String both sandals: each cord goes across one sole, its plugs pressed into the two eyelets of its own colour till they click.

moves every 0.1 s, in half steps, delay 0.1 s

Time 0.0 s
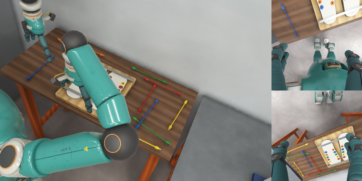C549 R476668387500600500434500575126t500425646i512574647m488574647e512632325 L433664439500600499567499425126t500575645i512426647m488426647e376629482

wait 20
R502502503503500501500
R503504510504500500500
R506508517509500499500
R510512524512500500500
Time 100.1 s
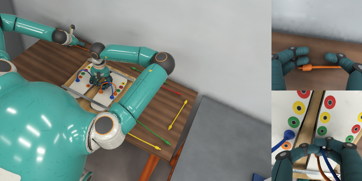C549 R494729452511599500599489491000t500497624i512502628m488502628e552652419 L453736540526567570594500466031t500525630i512477631m488476631e369675485

hold
L502502503
hold
hold
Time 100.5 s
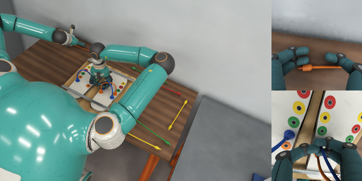C549 R494729452511599500599489491000t500497624i512502628m488502628e552652419 L453737540526567570594500466031t500525630i512477631m488476631e369675485

L502502503
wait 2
R504514500t500501502i500498500m500498500 L503492505
R504502500497500502500t500489505i500510502m500510502 L505478509
R509492499498500513500t500478505i500518502m500518502 L503458505497498499500
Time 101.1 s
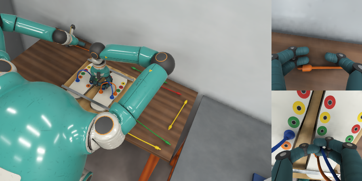C549 R495729452511599500599489491000t500497625i512502629m488502628e553652419 L454735540526567570594500466031t500525630i512477631m488476631e369674485

R512482497501500521500t500477505i500523502m500522502 L498446497493494497500
R510482497502500515500t500481503i500520501m500523501e526504477 L493460492476480491500e500468496
R502490503501500506500t500490501m500513500e510496489 L490484492457468484500
R502490527m500506500 L490502495450458483500
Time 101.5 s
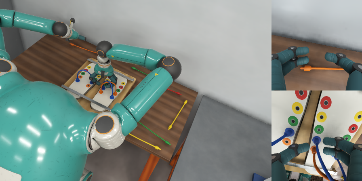C549 R496726452501600500600499491032t500474631i512523631m488523631e558652414 L453727540523572566596494472031t500525630i512477631m488476631e368669484

R506480548 L488512496450454486500
R505454555 L490514495451452488500
R503428552t500500499 L490514495451448492500
R499408533502506499500 L490514492454448497500
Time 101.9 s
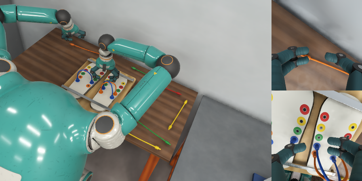C549 R497721460500600500600500491043t500469631i512529631m488529630e556651416 L450729538515590542597479511031t500525630i512477631m488476631e373668486

R492402514501514497500 L491514493456448501500
R480422498503536493500e469446495 L490514495461452505500e543504514
R468450489505556490500e460446499 L491512496468458505500e543502509
R463470485507564489500 L493510497478468506500
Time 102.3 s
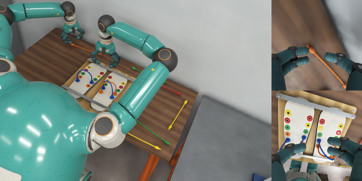C549 R495702464502600501597498477043t500469630i512529631m488529630e551642415 L448732536505599513584489553031t500525630i512477631m488476631e382670489

R463478485508562490500 L496508498483476506500
R467480487507556491500 L497504499490486503500
R472484491508548493500
R477488493506536494500
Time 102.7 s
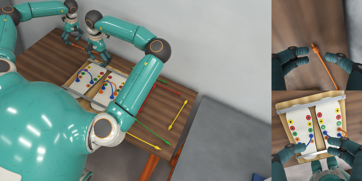C549 R487696461510599503577494436043t500469630i512529631m488529630e542633416 L447734535500600500573500568031t500525630i512477631m488476631e387671490

R485492495505526497500 L500500500
R493496497503514498500
hold
hold
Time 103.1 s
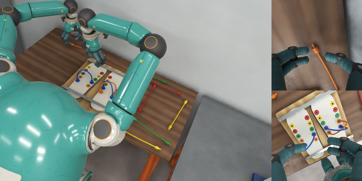C549 R484694460513599504562495422043t500469630i512529631m488529630e538630416 L447734535500600500573500569031t500525630i512477631m488476631e387671490

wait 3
L499500498
hold
L499500498
hold
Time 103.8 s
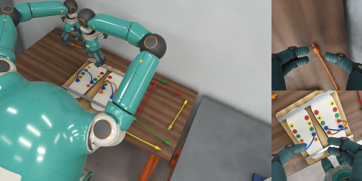C549 R484694459514599504562495422043t500469630i512529631m488529630e538630416 L447733534500600500573500568031t500525630i512477631m488476631e387671490

hold
L496516500500496500500t500494500i500505500m500504500
L492530502500492500500t500493500m500505500
L492532502500494500500i500505500m500505500
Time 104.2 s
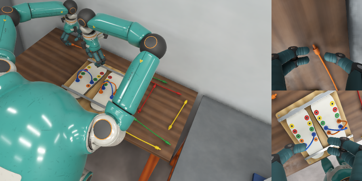C549 R484694459514599504562495422043t500469630i512529631m488529630e538630416 L446736534500600500571500570026t500522630i512479631m488478631e386671490

L498526501i500505500m500505500
L500516500t500498500i500505500m500505500
Lt500498500i500505500m500505500
Lt500497500i500505500m500505500
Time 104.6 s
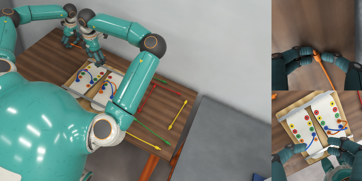C549 R484694459514599504562495422043t500469630i512529631m488529630e538630416 L446740535500600500570500571015t500518630i512485631m488485631e386674490

Lt500496500i500505500m500505500
Lt500496500i500505500m500505500
Lt500501500i500500499m500505500
Li500499499m500502500
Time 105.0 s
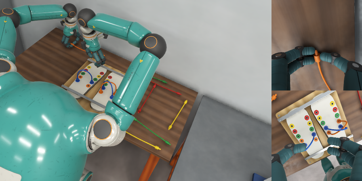C549 R484694459514599504562495422043t500469630i512529631m488529630e538630416 L445740535500600500570500571008t500515630i512489631m488490631e386674490

Lt500498498i500503498m500501499
Lt500494497i500505498m500502498
Lt500492496i500506498m500503498
Lm500504498
